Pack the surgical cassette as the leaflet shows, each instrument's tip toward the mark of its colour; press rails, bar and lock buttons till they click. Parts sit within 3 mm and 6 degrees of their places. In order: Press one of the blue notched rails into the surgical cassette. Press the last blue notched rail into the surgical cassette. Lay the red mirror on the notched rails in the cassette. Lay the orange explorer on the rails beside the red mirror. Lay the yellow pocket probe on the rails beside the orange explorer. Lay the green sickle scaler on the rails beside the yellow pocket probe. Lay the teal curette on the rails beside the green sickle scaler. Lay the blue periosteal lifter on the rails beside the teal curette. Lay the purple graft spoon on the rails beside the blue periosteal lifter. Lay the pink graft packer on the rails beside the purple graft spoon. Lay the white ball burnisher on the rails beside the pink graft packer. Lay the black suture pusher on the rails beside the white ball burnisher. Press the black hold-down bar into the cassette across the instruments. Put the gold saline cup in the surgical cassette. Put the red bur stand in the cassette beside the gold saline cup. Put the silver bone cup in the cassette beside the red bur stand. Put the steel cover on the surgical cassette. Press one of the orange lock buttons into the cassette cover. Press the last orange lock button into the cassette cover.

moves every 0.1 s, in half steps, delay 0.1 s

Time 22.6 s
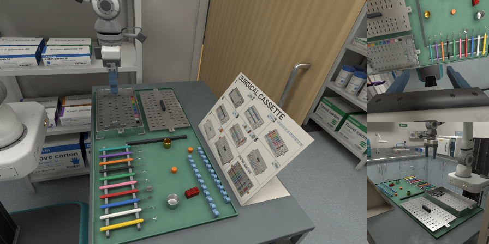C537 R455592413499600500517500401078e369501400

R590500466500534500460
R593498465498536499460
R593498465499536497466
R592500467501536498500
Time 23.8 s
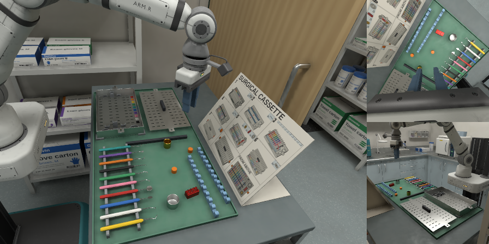C537 R512597393499600500443500418026e418522396

R544584484501534498500
R530592488501534498500
R524596492498536499500
R516598495498536499500
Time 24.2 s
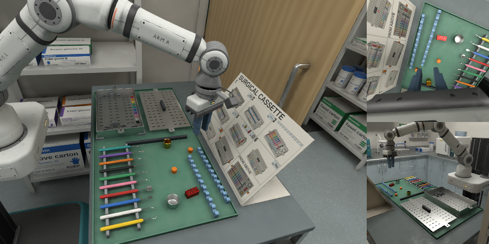C537 R522619389499600500421499439026e432536394

R513596497501534498500
R508594497501534498500
R505588498500532500500
R503570499500524500500
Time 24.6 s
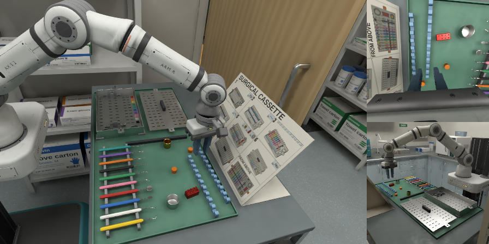C537 R524639389499600500408499461026e438544393

R501548498501514498500
R498528499501508498500
R498514499
R500506500
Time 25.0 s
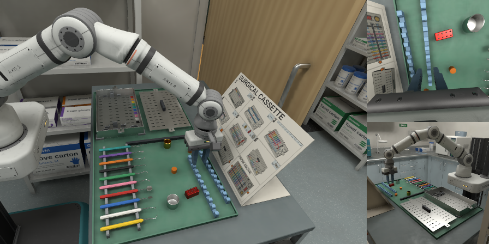C537 R524647388499600501405500468026e440547393

hold
hold
hold
R503502490
R506508478
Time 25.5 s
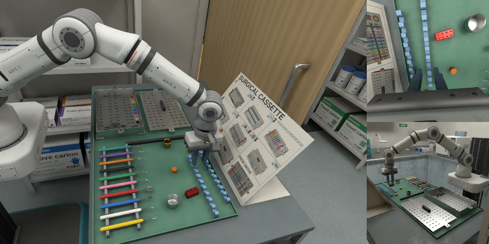C537 R524647388500600501405500468026e440547393

R511520459
R515532447498498499500
R510544456
R506550474500500500500
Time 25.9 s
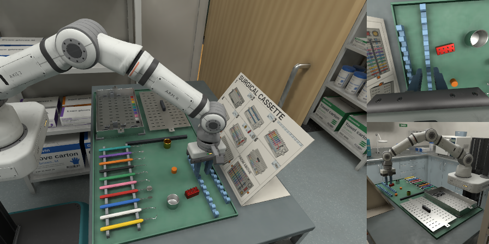C537 R526654378500600500406500467026e443553388

R503542488
R502526496
R500510500
hold
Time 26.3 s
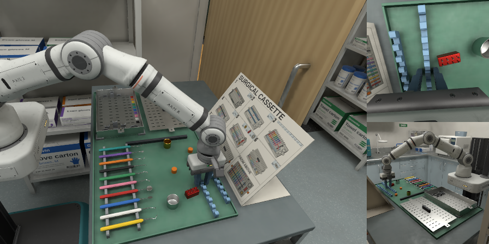C537 R527661377499600500405500468026e445557387

R500500500
R500500500500500500474
hold
hold
hold
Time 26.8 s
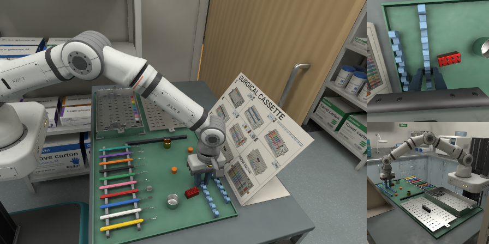C537 R527661377500600500405500468015e445557387

hold
hold
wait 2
R500486500
R498470504
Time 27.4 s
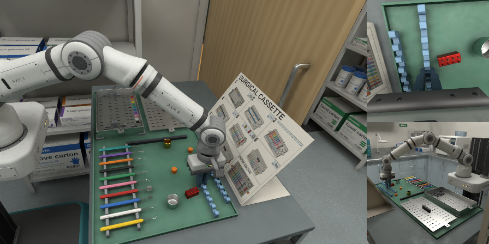C537 R527661377499600500405500468011e445557387

R486450515
R472440531
R452448552
R437466569
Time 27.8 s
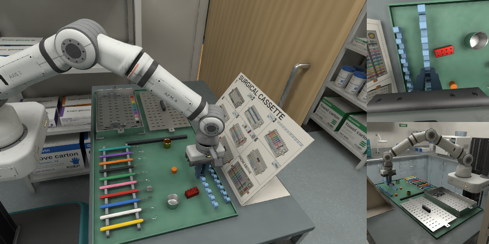C537 R523650382500600500405500468011e439546391

R430482579
R429492581
R429498581
R429500581502502501500
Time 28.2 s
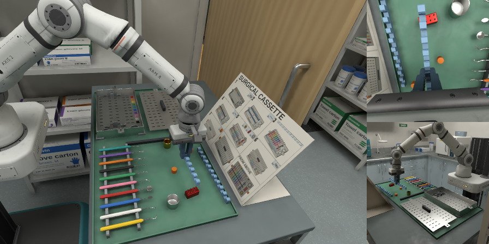C537 R508646399500600500405500468011e430533399

R427500580
R427498580
R429498581
R429500581
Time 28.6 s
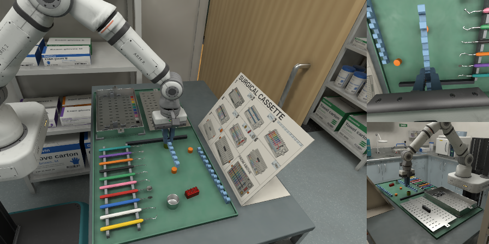C537 R492646416500600500405500469011e421525408

R429500581
R429498581
R429498581500502500500
R427500580
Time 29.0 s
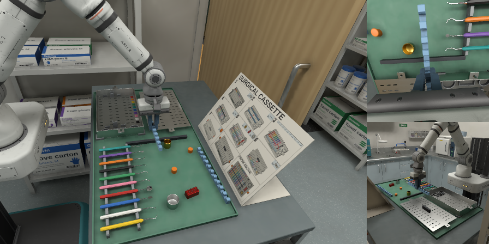C537 R476646434500600500405500469011e412520416

R427500580
R429498581501500503500
R429498581
R429500581502500501500
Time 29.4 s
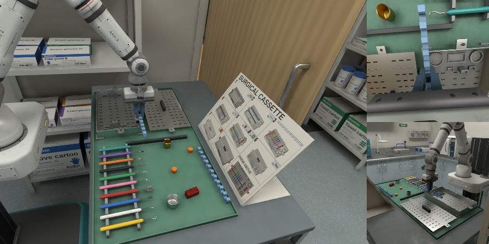C537 R461646451499600499405499470011e404517425

R427502580
R429504581502502501500
R433514578
R440526568
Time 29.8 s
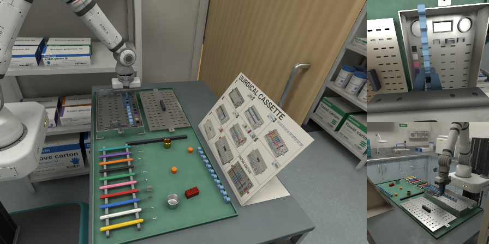C537 R447647467500600500405500470011e399516431

R460534545
R480536522
R494526508
R499516502
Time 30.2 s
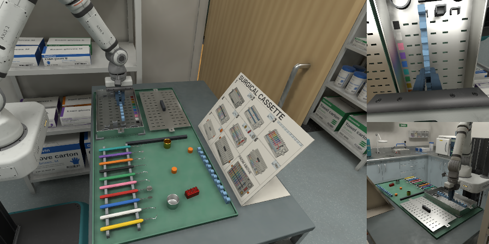C537 R437654477499600500404499470011e398520439

hold
hold
hold
hold
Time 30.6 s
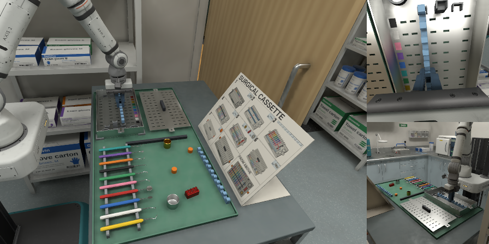C537 R438655477499600500404499470011e399520440

hold
R499502497
R500502496498500499500
hold
R500502500
R500508500
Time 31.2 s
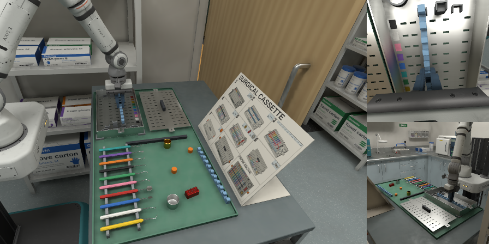C537 R438656477500600499404499470011e399520440

R500510500
R500510500
R500510500
hold
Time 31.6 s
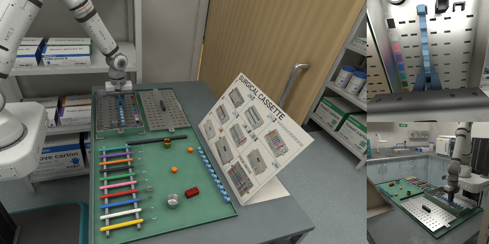C537 R438658477500600499404499471011e400522441

R500502500
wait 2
R500508500
R500516500
R500522500
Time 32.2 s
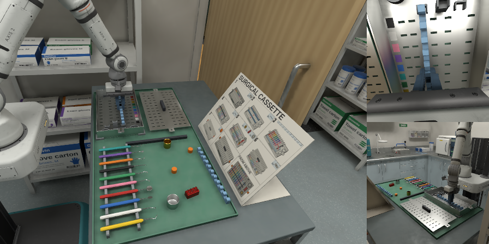C537 R438659477500600499404500470011e401522442

R500526500
R500526500
hold
R500520500
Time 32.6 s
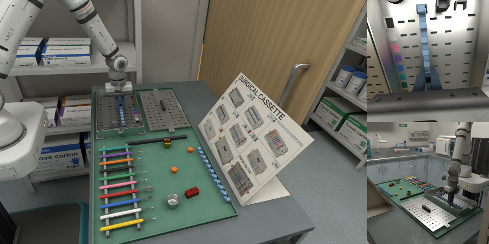C537 R438659477500600499404500470011e401522442

R500512500
R500504500
R500498500
R500496500
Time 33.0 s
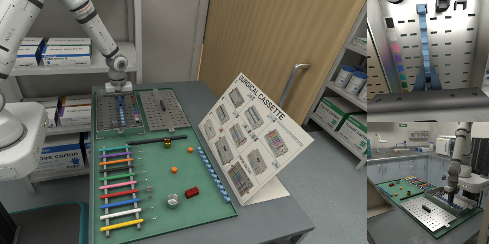C537 R438659477500600499404500470011e401522441

hold
hold
R500500500
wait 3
R500500500500500500510
R500500500500500500509
hold
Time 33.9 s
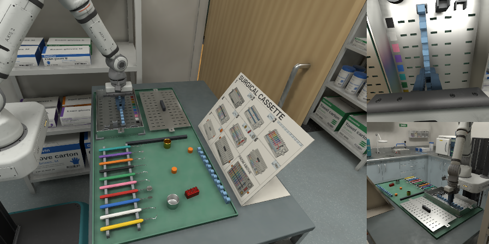C537 R438659477500600499404500470011e401522441

hold
hold
hold
R500486500
R501470498
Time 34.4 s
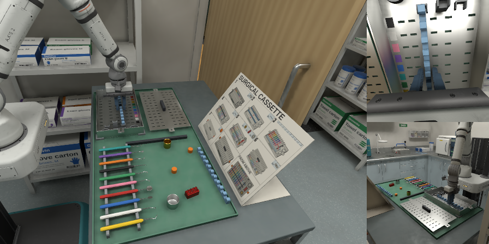C537 R438659477500600499404500470020e400521441

R508448493
R520432483500500500506
R543436463
R565452445500498500500
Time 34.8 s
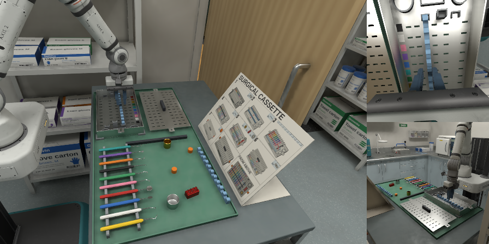C537 R441647474500600500405500470023e396516433

R580472437
R584486434
R585496432
R585500431498498499500
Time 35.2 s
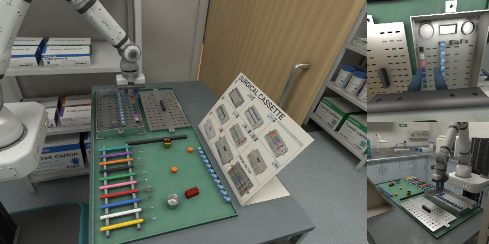C537 R458642461500600500405500470026e403516425

R583502431
R585500432
R585500432
R585500432
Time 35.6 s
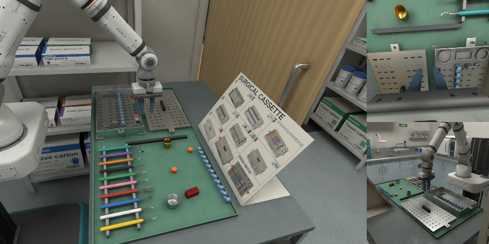C537 R477642446499600500405499469026e413521419

R583500431500498500500
R583500431
R585500432
R585500432
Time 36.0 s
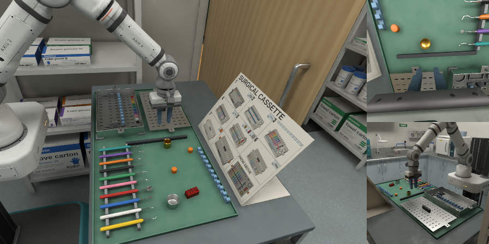C537 R495642431499600500405499468026e424528413

R585498432498498499500
R583498431
R582500433
R584502434
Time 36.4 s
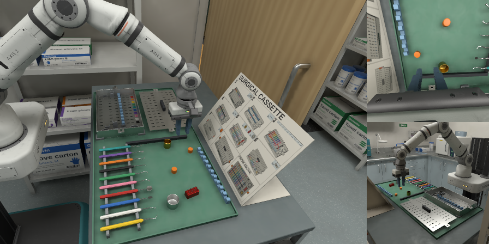C537 R513642416499600500406499467026e434539406

R581506435
R575510439501498498500
R555518456
R533522474
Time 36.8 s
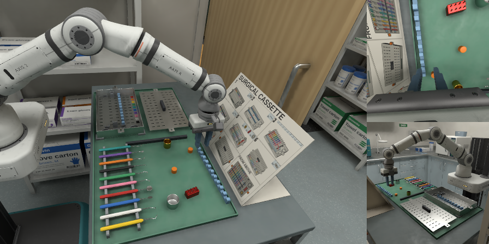C537 R530644403499600500406499466026e444553400

R513520491498500499500
R504512497
hold
R498502499
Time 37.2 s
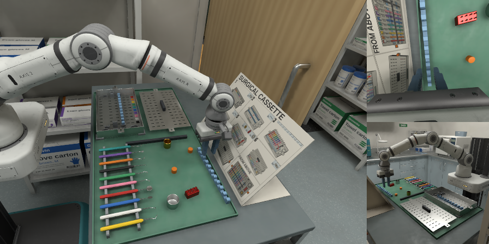C537 R533647401499600500406499466026e446556399

hold
hold
R505506485
R511514468
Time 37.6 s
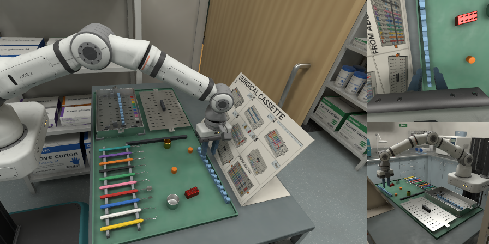C537 R533648400499600500406499466026e446557399

R518534449
R521548444
R512548461
R504536487
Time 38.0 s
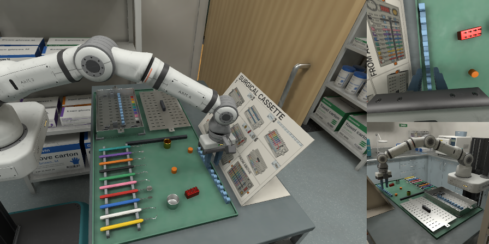C537 R537656390499600500406499466026e450566393

R500518500
R500506500
hold
R500500500500500500474
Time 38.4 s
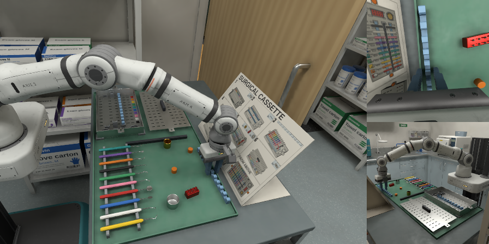C537 R537660389499600500406499466026e450568393

hold
hold
hold
hold
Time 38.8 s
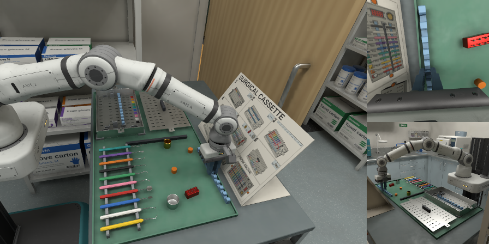C537 R537660389499600500406499466011e450568393

hold
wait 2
R500486500
R497470501
R487446509
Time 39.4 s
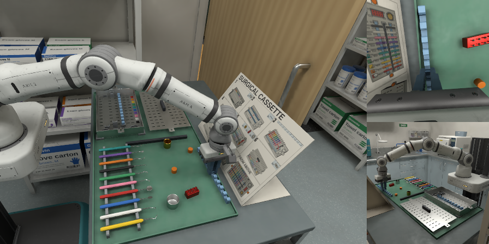C537 R537658389499600500406499466011e449566393

R472432520
R449436535
R429454550500502500500
R417474560
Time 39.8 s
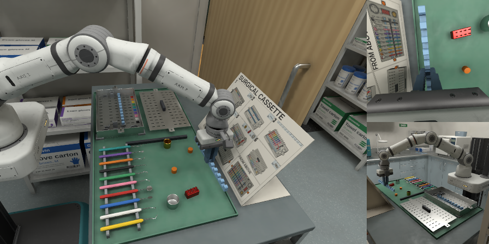C537 R529645395500600500406500466011e441548397

R413488564
R413496564
R414498562
R414500562501502503500
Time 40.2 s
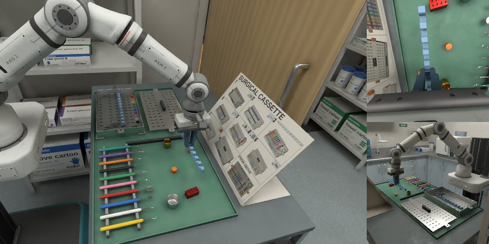C537 R510643409500600500406500467011e429533404

R413500564
R413500564
R412498561500502500500
R412498561
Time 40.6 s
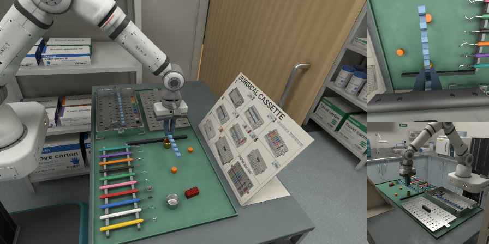C537 R491643422500600500405499468011e419523410

R414498562
R413500564
R413500564
R414500562
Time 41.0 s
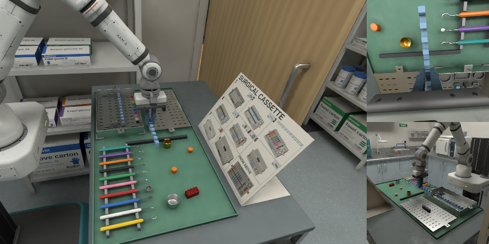C537 R472643436500600499405500469011e408517416

R414498562502502501500
R414498562
R413500564
R411500563
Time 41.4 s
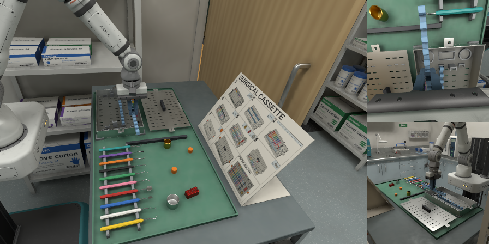C537 R453642450500600499405500469011e398512422

R414500562501502503500
R414502562
R414510562
R422524560
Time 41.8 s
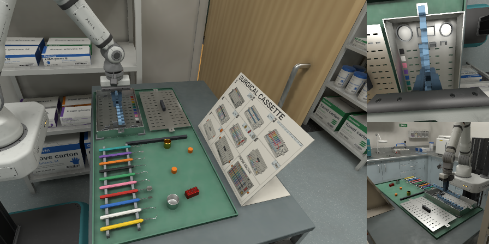C537 R434643463500600499405499470011e389510428

R432538551
R457544532
R482542514
R496528505502502501500
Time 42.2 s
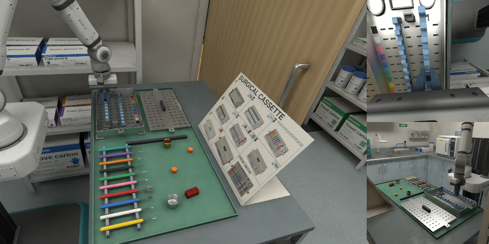C537 R422651472499600499405499470011e389514436

R500516500
R500506500
hold
hold
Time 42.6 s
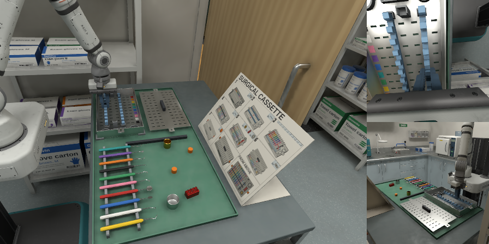C537 R422654472499600500404499471011e390515437

hold
R502502501498500499500
hold
hold
R499502497
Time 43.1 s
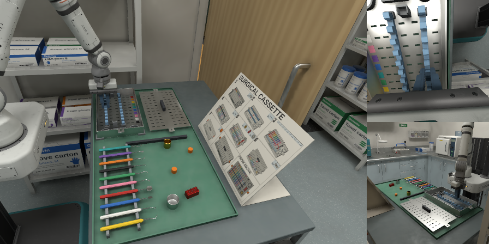C537 R422655472499600499404499471011e391515437

R499506497
R500510500
R502510501
R500510500
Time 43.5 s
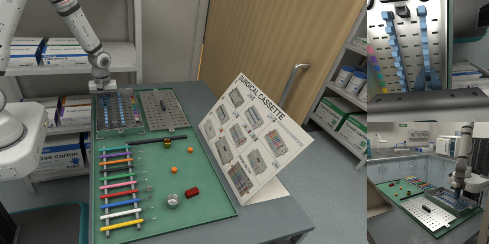C537 R422656472499600499404499471011e391516438

hold
R500502500
hold
hold
R500508500
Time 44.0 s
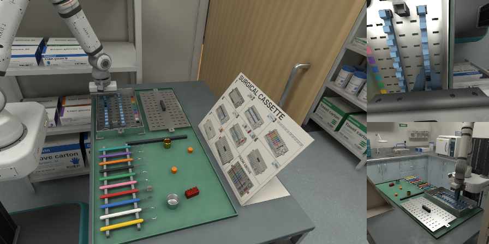C537 R422657472499600499404499471011e392516439

R500516500
R500522500
R500526500
R500526500
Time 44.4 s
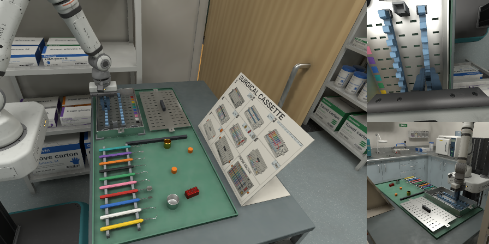C537 R422658472500600499404499471011e393517440

hold
R500520500
R500514500
R500504500
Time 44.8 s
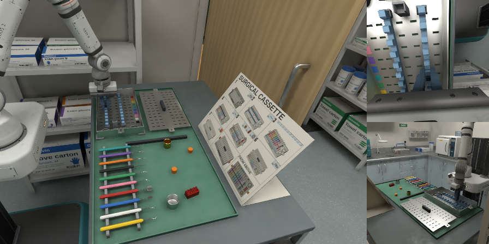C537 R422658472500600499404500471011e392517439

R500498500
R500496500
hold
hold
R500500500500500500500
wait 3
R500500500500500500510
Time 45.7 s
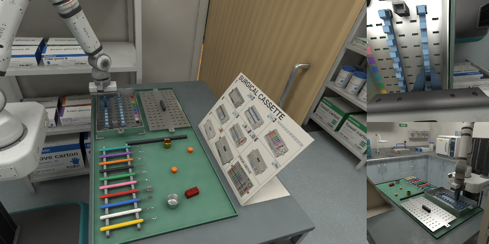C537 R422658472500600499404500471011e392516439

R500500500500500500509
hold
hold
hold
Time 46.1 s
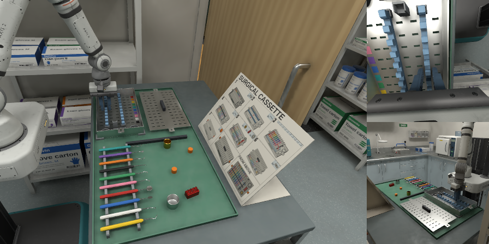C537 R422658472500600499404500471020e392516439

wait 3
R500486500
R499472497500498500500
R502454483500488500500
R508444461500478500500
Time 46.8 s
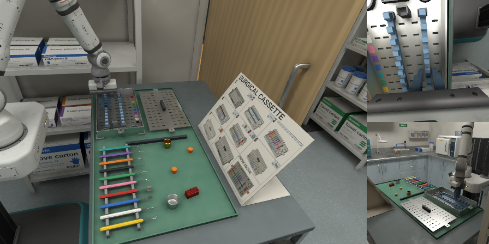C537 R422652471500600499405499468020e389513435

R517452435500470500500
R521472412500464500500
R523488404498462499500
R522496401498462499500
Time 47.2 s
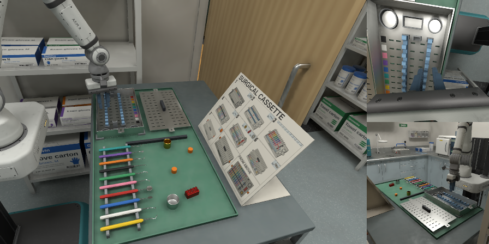C537 R426645454500600500417500445020e386508422

R523498400498462499500
R525500399498462499500
R525502399498464499500
R523502400498464499500
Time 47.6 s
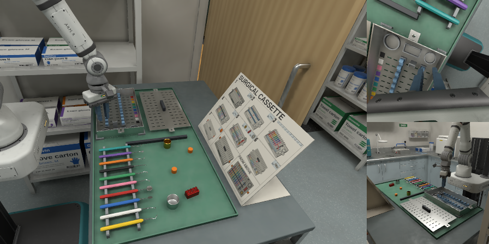C537 R431645432500600500435500424020e387506412

R523500400498462499500
R523500398498462499500
R523500398497462501500
R523500398497462501500
